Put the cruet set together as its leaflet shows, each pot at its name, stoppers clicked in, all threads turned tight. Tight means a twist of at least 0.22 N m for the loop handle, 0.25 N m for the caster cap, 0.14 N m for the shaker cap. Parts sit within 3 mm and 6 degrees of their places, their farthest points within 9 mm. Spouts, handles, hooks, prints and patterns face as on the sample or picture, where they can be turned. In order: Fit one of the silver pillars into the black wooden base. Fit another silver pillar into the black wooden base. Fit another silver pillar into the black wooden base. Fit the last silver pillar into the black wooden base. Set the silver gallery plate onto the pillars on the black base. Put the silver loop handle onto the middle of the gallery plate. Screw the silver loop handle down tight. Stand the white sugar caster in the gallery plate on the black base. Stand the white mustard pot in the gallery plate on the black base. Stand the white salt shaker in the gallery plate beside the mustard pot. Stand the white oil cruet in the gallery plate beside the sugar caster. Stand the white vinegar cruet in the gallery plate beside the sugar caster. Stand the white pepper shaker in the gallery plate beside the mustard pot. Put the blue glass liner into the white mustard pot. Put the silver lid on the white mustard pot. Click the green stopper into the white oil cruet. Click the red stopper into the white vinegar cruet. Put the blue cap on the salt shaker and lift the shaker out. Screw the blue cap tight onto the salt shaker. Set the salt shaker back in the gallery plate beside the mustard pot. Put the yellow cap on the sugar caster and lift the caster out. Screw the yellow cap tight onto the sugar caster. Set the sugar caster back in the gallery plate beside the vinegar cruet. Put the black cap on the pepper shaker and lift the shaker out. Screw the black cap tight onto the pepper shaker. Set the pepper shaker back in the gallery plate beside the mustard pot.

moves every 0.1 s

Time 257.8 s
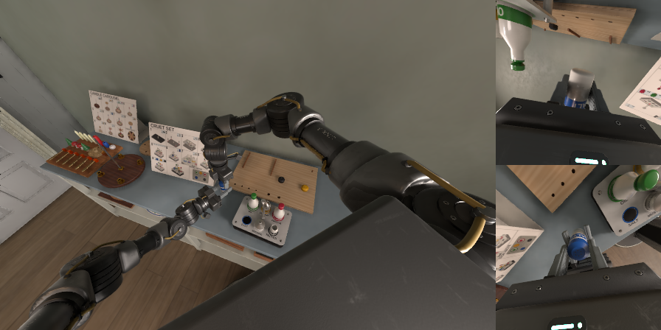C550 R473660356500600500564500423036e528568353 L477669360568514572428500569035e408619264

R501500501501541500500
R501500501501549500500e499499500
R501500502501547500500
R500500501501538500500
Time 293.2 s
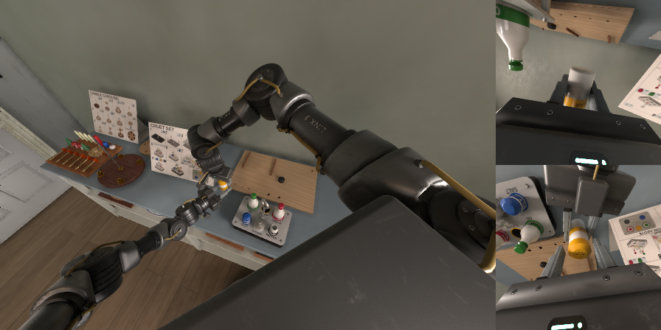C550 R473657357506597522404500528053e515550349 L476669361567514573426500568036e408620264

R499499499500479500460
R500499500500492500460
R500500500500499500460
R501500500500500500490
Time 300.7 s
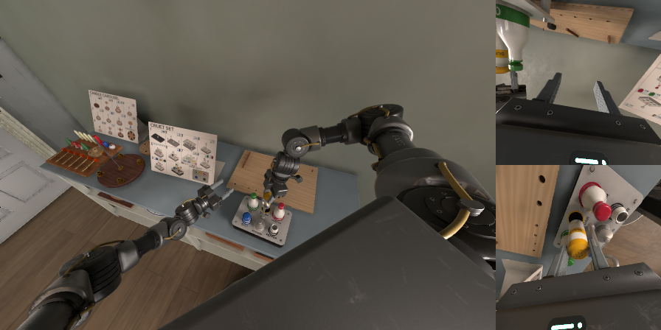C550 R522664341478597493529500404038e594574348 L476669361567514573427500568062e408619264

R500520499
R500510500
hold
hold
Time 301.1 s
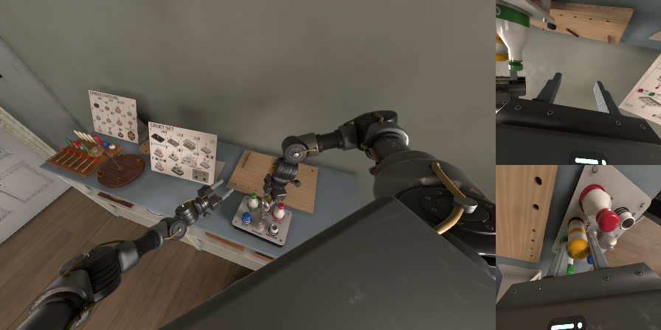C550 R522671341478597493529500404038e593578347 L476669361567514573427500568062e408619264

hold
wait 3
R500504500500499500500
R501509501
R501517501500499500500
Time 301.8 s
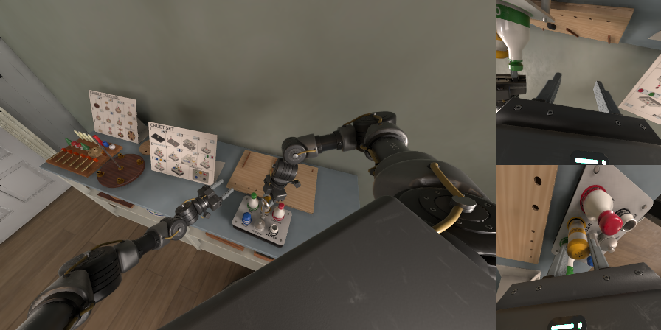C550 R522673341478597493530500405038e593578347 L476669361567514573427500568062e408619264

R500521500
R500520499
R500514500
R500509500
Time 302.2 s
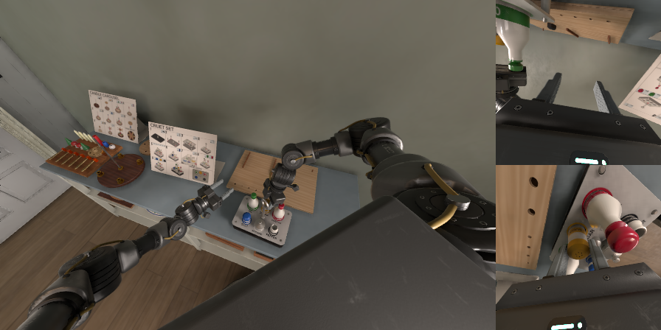C550 R522680341478597493530500405038e592583346 L476669361567514573427500568062e408619264

R500507499
hold
hold
R500502500500500500511
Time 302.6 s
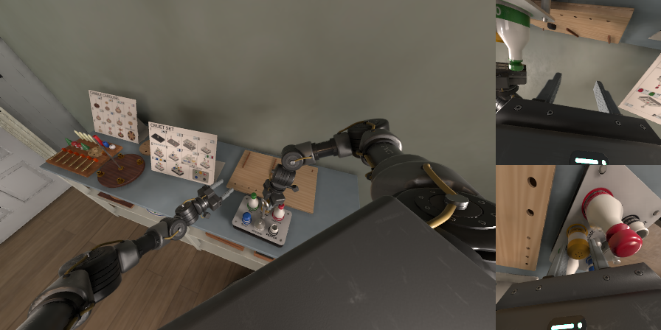C550 R522681341478597493530500405038e592584346 L476669361567514573427500568062e408619264

hold
hold
hold
R500499500
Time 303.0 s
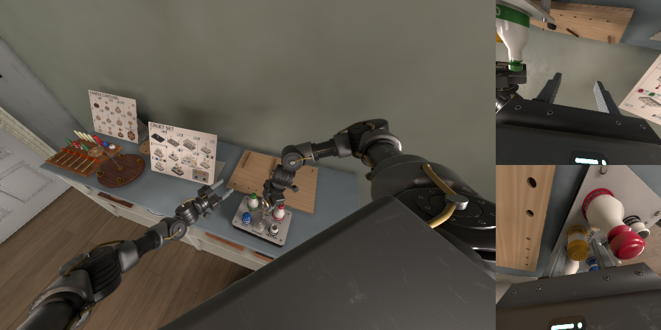C550 R522682341478597493530500405049e591584346 L476669361567514573427500568062e408619264

R500493500
R500485500
R500478501
R502474502500499499500e503481505
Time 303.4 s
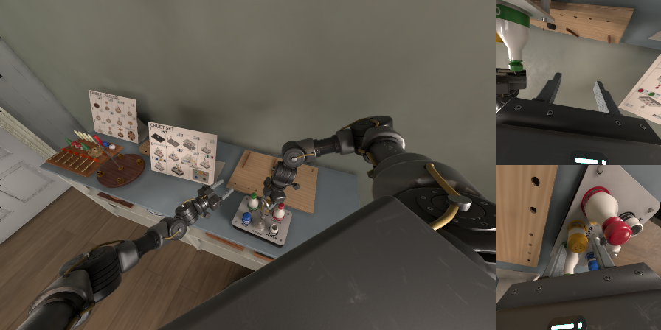C550 R523676341478597493530500405049e592581346 L476669361567514573427500568062e408619264

R506477509501498497500
R510484518501496495500
R517499531503494492500
R523511542504491489500
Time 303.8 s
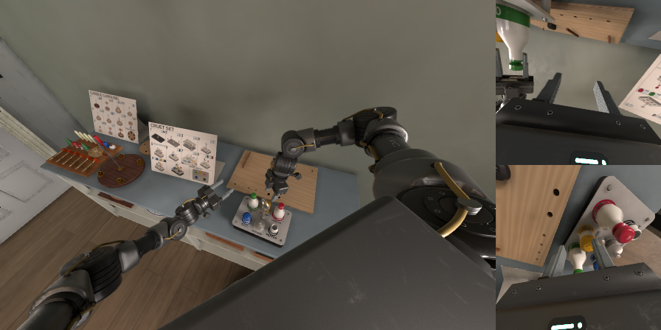C550 R526671348484599494535500406049e592576349 L476669361567514573427500568062e408620264

R527518549505490487500 L500500500
R528520552506490487500
R529520553507489487500
R530520554508489487500
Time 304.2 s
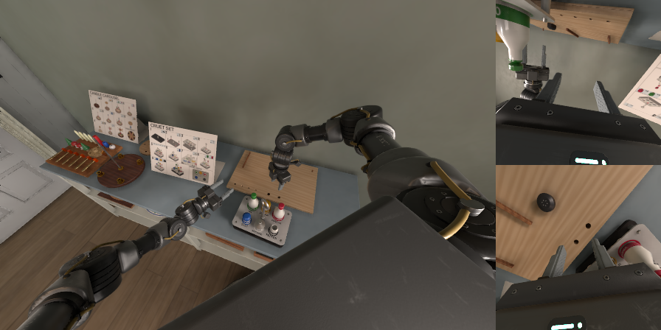C550 R539680370504600501549499413049e584576351 L476669361567514573427500568062e408619264

R528518551508490488500e476503506
R524517547508491490500
R519517537507492492500
R514517526505494494500
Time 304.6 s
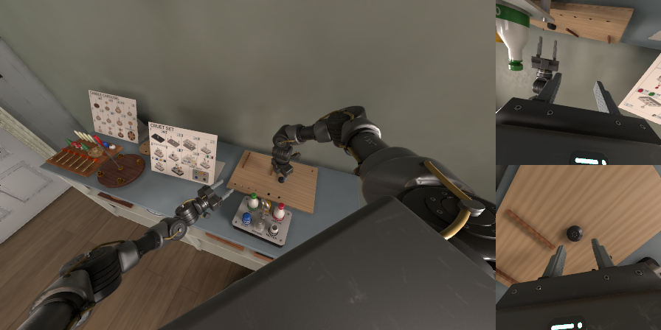C550 R548687387516598511559500419049e576578353 L476669361567514573427500568062e408619264

R508517515503497496500
R504516508502498498500
R501511502
hold
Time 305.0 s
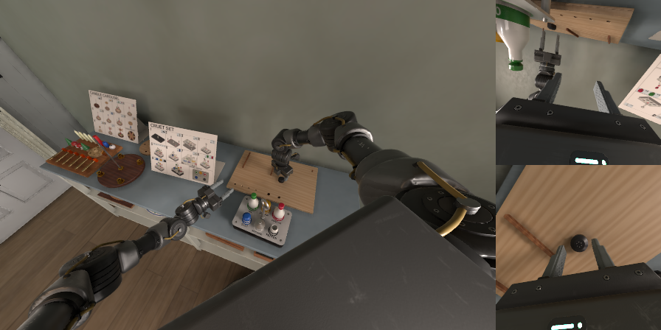C550 R549692390518597514561500421049e572582352 L476669361567514573427500568062e408620264

hold
hold
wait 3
R501505500500501500500
R502510500
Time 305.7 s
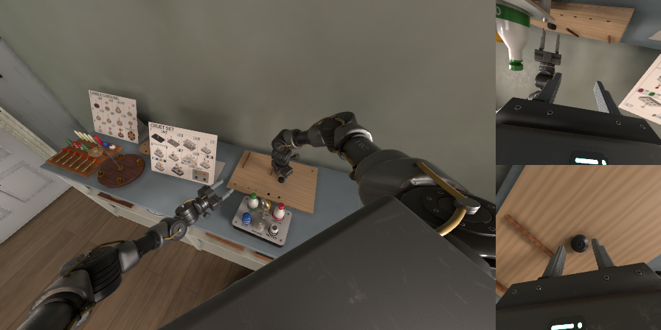C550 R549693390518597514561500420049e572583352 L476669361567514573427500568062e408620264

R501515499
R500517499
R499514500
R500510500
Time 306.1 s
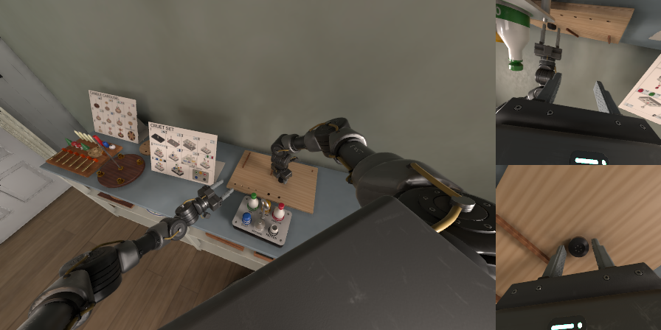C550 R550699390518597513560500420049e569587351 L476669361567514573427500568062e408620264

R500505500
hold
hold
R500500500501500500460
R500500500500500500460
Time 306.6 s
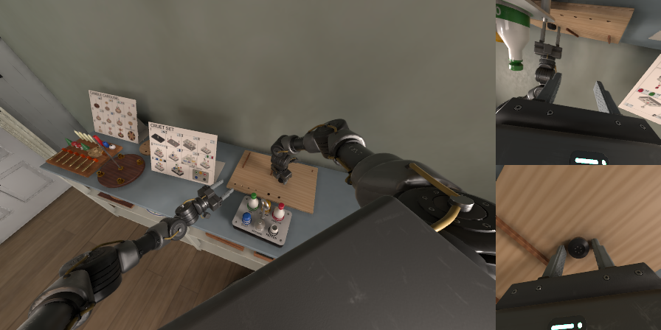C550 R549700390518597514560500420044e568588351 L476669361567514573427500568062e408619264

R500500500500500500460
R500499500500500500490
R500499500500500500490
R500499500500500500490
R500500500
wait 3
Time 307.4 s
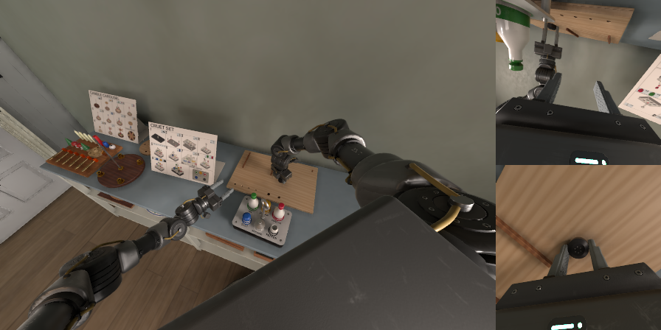C550 R550700390518597514560500420036e568588351 L476669361567514573427500568062e408620264

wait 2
R500493500
R500484498500499500500
R501475490500495500500
R503470478500490500500
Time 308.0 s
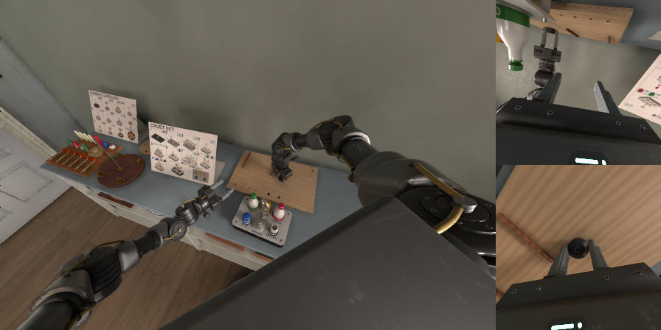C550 R550695389518597514562500422036e572584351 L476669361567514573427500568062e408620264

R504472463500482500500e538473500
R506476451500476500500e540476496
R506480444499473500500e537482493
R506480442499473500500e534486491
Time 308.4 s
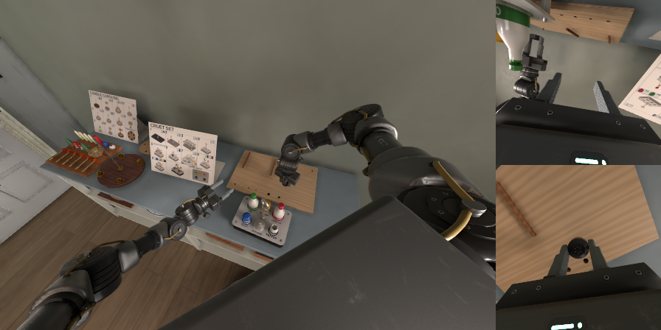C550 R551684372513597520582501443036e587575350 L476669361567514573427500568062e408620264

R505480442499472500500e530489490
R505480442500472500500e526490490
R504480442500472500500e524494489
R503481442499473500500e520497490
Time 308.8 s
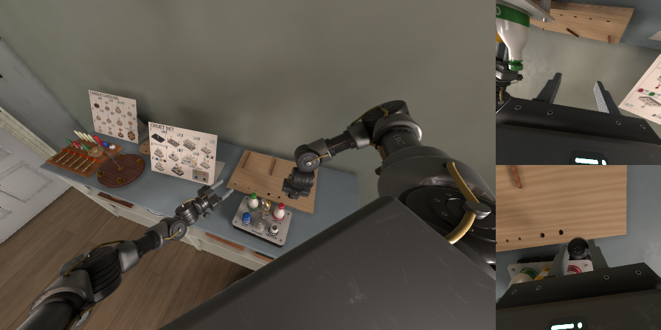C550 R553676349505597523597500478036e599571346 L476669361567514573427500568062e408619264

R501482441499472500500e514501491
R497484442500473500500
R490487448500476500500
R483491454500479500500
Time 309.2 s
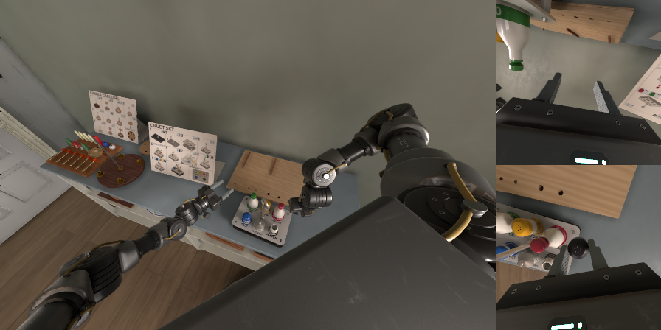C550 R552670327496597523599500514036e601573345 L476669361567514573427500568062e407619264

R475498467500485499500
R469504477499490499500
R462509488
R460512494e419508512
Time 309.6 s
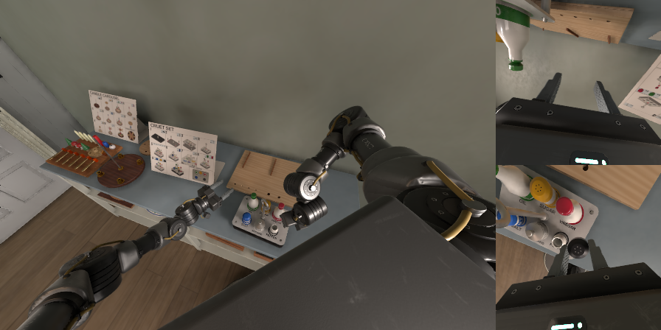C550 R541671316493597522596500529036e575579353 L476669361567514573427500568062e408619264

R464514497e436507505
R473515497e462510499
R484516497
R493515499
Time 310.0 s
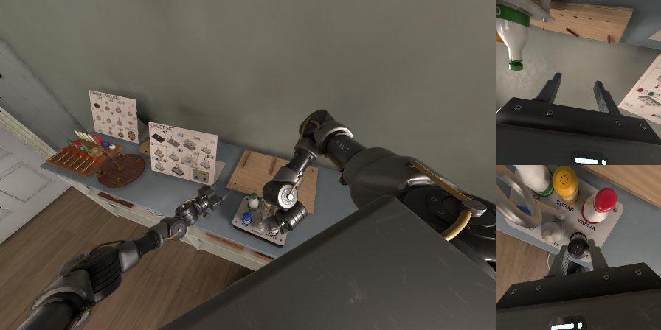C550 R530677316494597522596499529036e557583354 L476669361567514573427500568062e408620264

R498510500
hold
hold
hold
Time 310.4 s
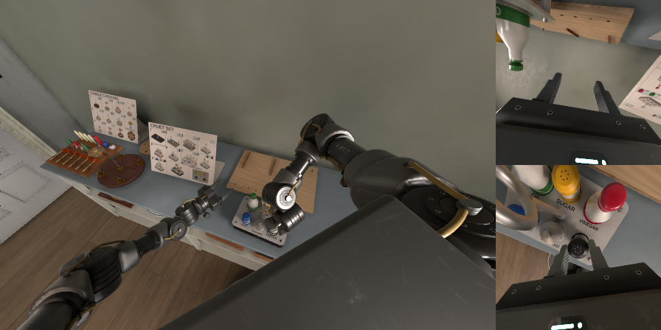C550 R529679315493597522596500529036e558585353 L476669361567514573427500568062e408620264

hold
hold
hold
R500504500500499500500
R501508500e516510495
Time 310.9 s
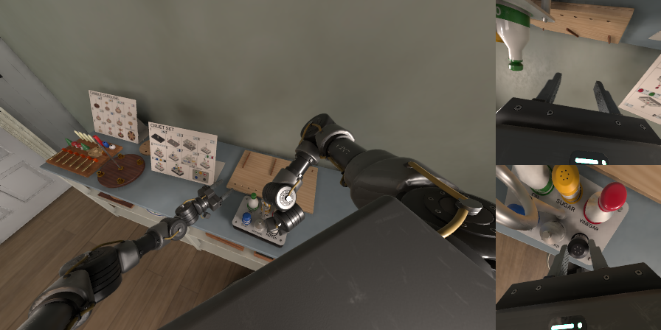C550 R529680316493597522596500529036e559586352 L476669361567514573427500568062e408620264

R501510500e520514493
R501508501e518512494
hold
R501507501
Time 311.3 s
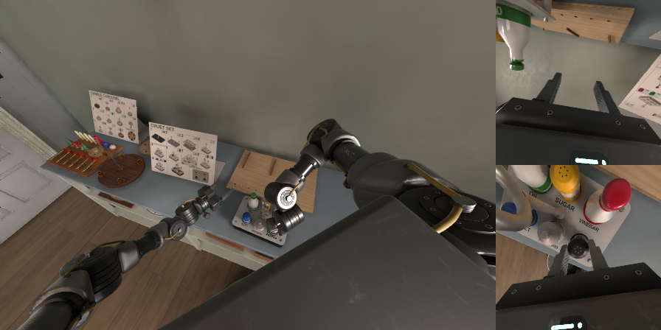C550 R529681316493597522595500530036e564589352 L476669361567514573427500568062e408620265

hold
hold
hold
R501503500
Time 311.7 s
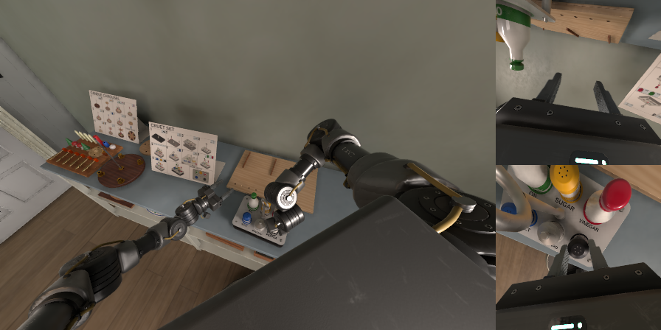C550 R529681316494597522595500530036e565589352 L476669361567514573427500568062e408620265

R501500500
R501496500
R500493500
R499493500
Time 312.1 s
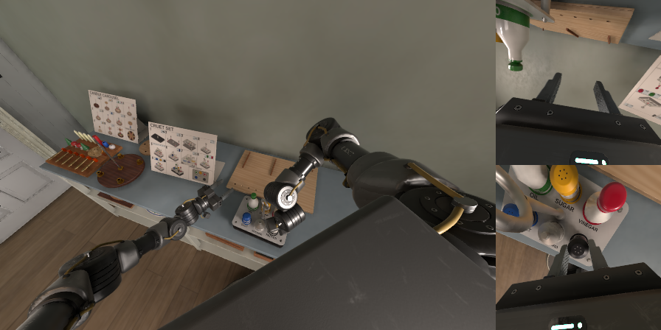C550 R529680315493597521595500530036e563588351 L476669361567514573427500568062e407619264

R499496500501500500500
R500499500
hold
hold
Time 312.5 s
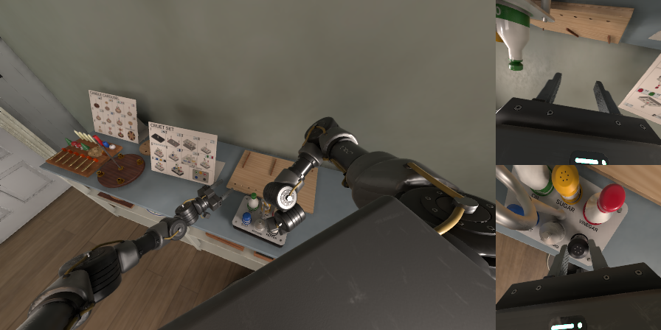C550 R529679316493597522595500530036e562588351 L476669361567514573427500568062e408619264

hold
hold
R499504500
R499508501499500500500
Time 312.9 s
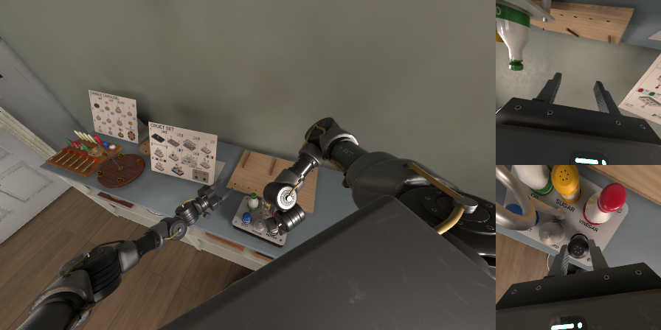C550 R529680316493597522595500530036e563588352 L476669361567514573427500568062e408619264

R500510501
R501509501
hold
hold
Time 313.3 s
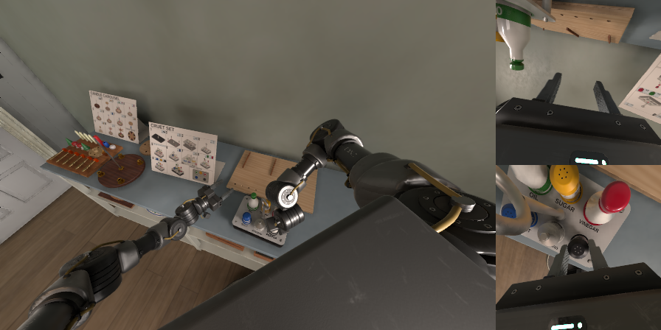C550 R529681317493597522595500530036e567589351 L476669361567514573427500568062e408620265

hold
hold
hold
R501503500
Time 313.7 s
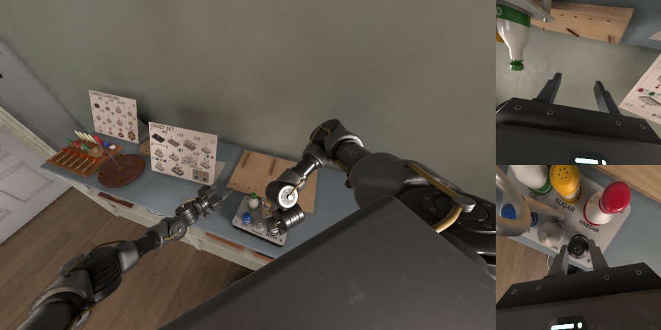C550 R529681317493597521595500530036e567589351 L476669361567514573427500568062e408620264

R501500500
R501496500
R500493500
R500493500
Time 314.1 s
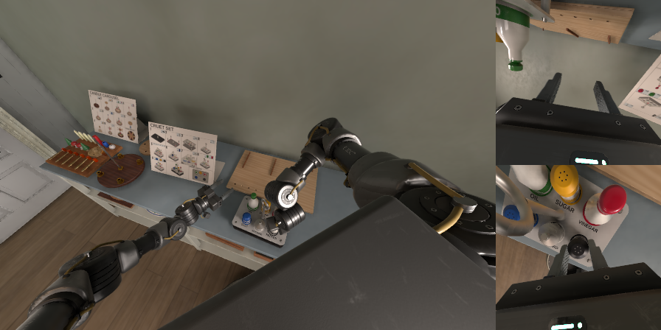C550 R529680316493597521595500530036e565588351 L476669361567514573427500568062e408619264

hold
R500499500
hold
hold
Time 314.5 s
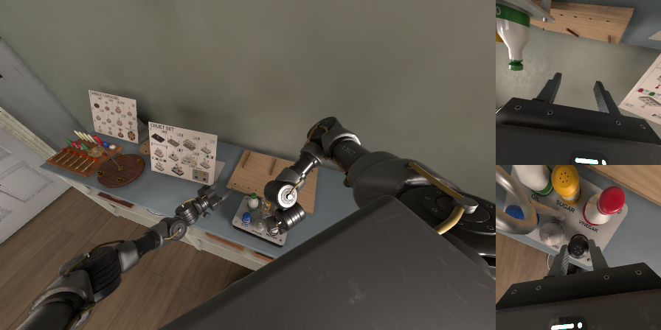C550 R529679316493597521595500530036e564587351 L476669361567514573427500568062e408619264

hold
hold
hold
R500504500
R500509500
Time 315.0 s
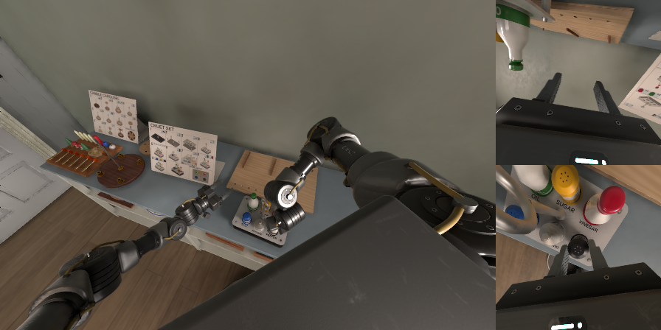C550 R529680316493597521595500530036e564588351 L476669361567514573427500568062e408619264

R500511500
R500509500
hold
hold
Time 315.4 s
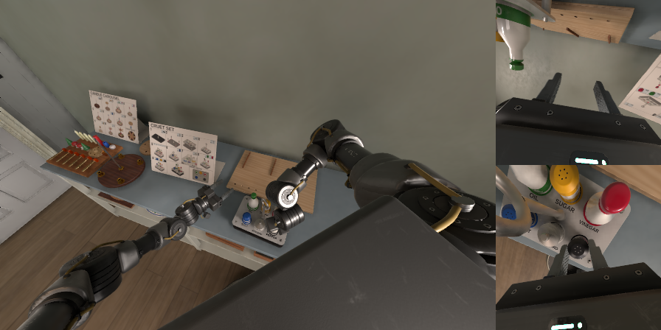C550 R529681317493597522595500530036e567589351 L476669361567514573427500568062e408620265

hold
R500505500
R500503499
R500500499
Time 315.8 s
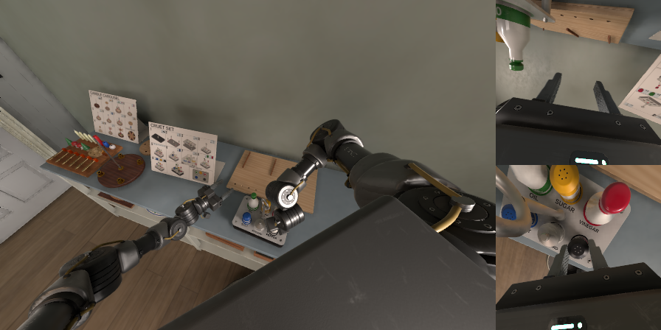C550 R529681317493597521596500530036e566589351 L476669361567514573427500568062e408620264

R500497499
R500497498
R500497496
hold
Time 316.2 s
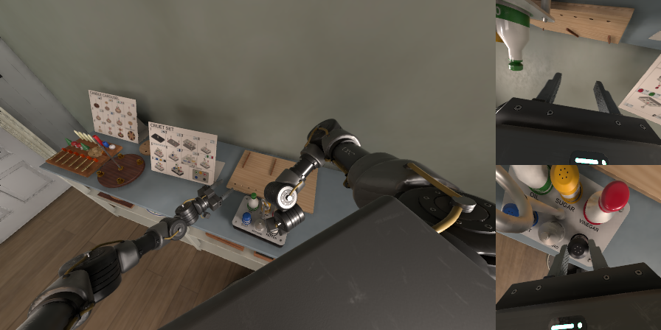C550 R529680315493597521596500530036e564589351 L476669361567514573427500568062e408619264

hold
hold
R500501500
R500502500
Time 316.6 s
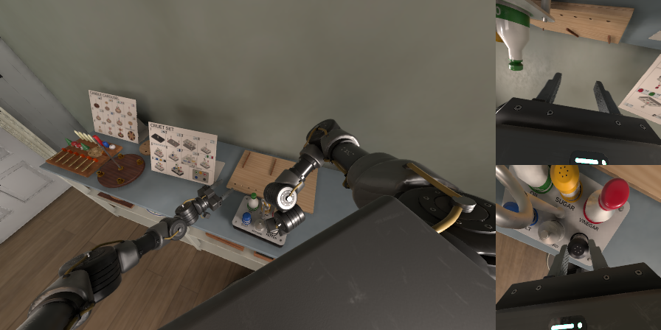C550 R529680315493597521595500530036e564589351 L476669361567514573427500568062e408619264

R500504500
R500505500
R500505500
R500505500
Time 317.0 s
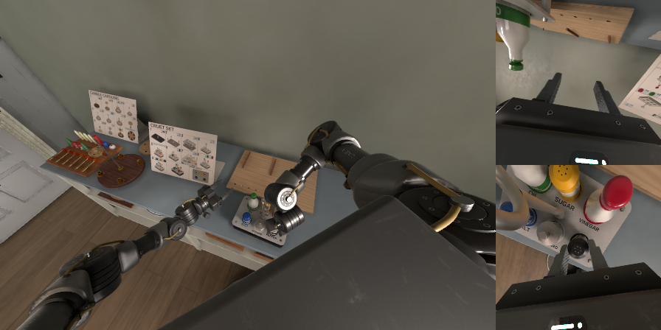C550 R529682316493597522595500530036e565590350 L476669361567514573427500568062e408619264

R500504499
hold
hold
R500506499
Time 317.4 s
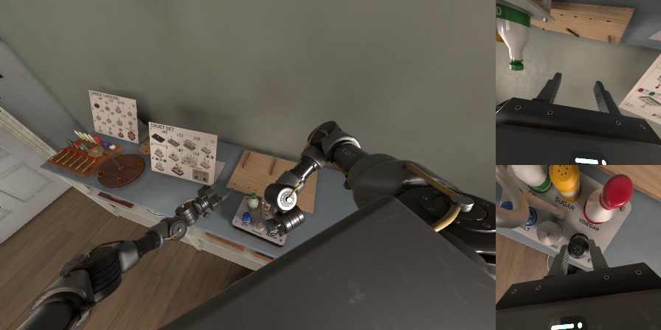C550 R529682316493597522595500530036e565590351 L476669361567514573427500568062e408620264

R500507499499501500500
R500508499499507500500
R500508500499514500500
R500508500498522500500
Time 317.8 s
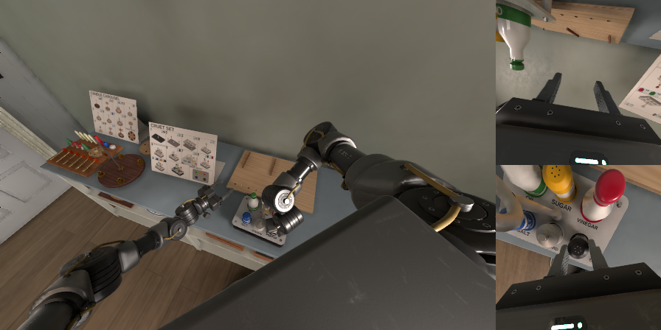C550 R529682316495597524598500518036e562591351 L476669361567514573427500568062e408620265

R500508500498527500500
R500508499498531500500e469498500
R500508499499532500500e467494502
R500508499499532501500e476494501
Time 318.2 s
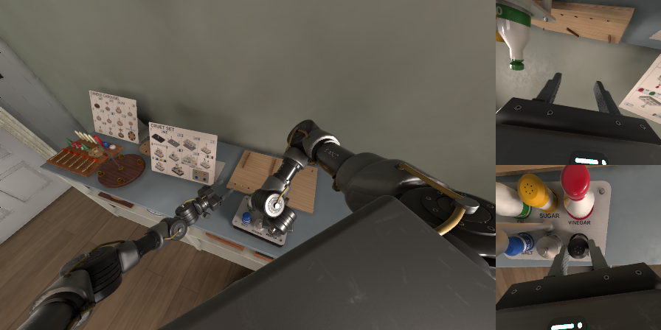C550 R530682316506597523598500478036e548589351 L476669361567514573427500568062e408620265

R500508499499531501500e482494501
R500508500498527501500e490494501
R500508500498521502500
R500508500499512502500
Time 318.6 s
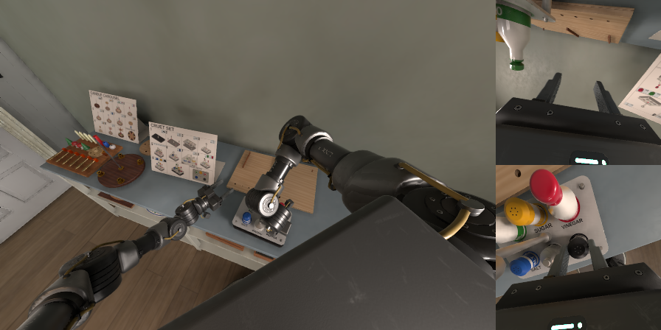C550 R530682316513597520585500448036e541586352 L476669361567514573427500568062e408620265

hold
R499507500
hold
hold
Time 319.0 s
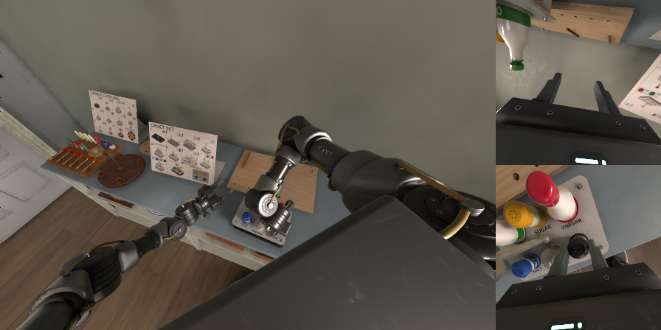C550 R530682316513597520584500446036e541586352 L476668361567514573427500568062e408619265

R500498500
R500488499e495486504
R500478499e486474507
R500472499e480470505
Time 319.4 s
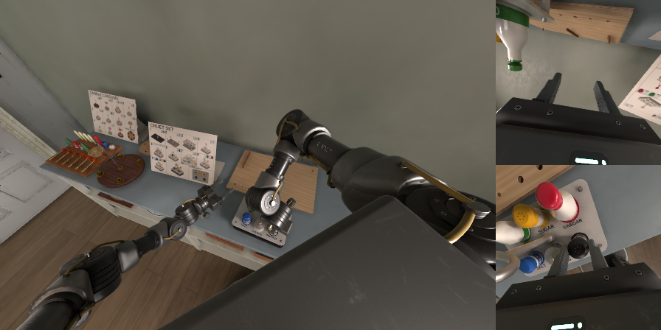C550 R529677315512597519584501446036e538581352 L476669360567514573427500568062e407619263

R499468498e479469504
R497465498e474461503
R492461499e470456501
R486460500e470455498
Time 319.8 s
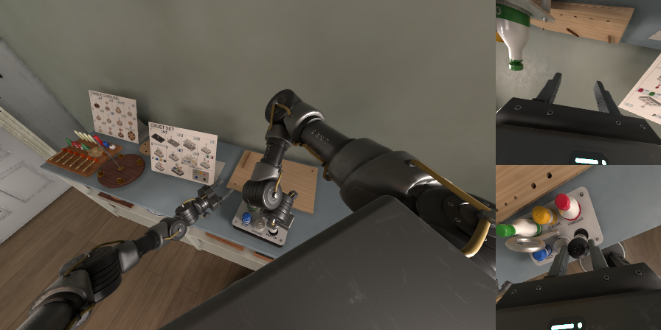C550 R527663315512597519584501446036e528567353 L476669361567514573427500568062e408619264

R479468499e474465494
R474479501500498499500e480472496
R467484510500490500500e492475498
R462484522500482500500e503473502
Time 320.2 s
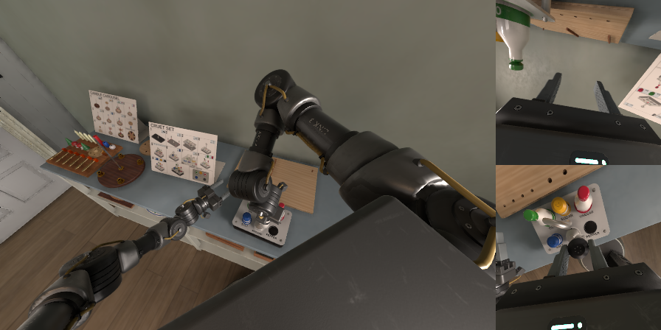C550 R517654317511597520588500453036e521554352 L476669361567514573427500568062e408619264

R458482533500475500500
R458481539500471500500
R460481541500468501500
R462482541500467501500
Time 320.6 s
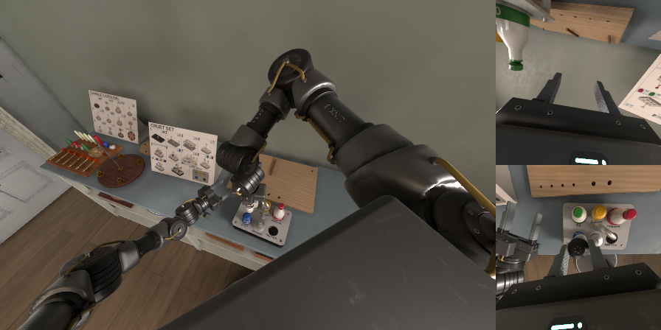C550 R500647332502597522600500491036e528545354 L476669361567514573427500568062e408620264

R462482543501467501500
R461484542501469500500
R461488539500473500500
R462492535500478500500
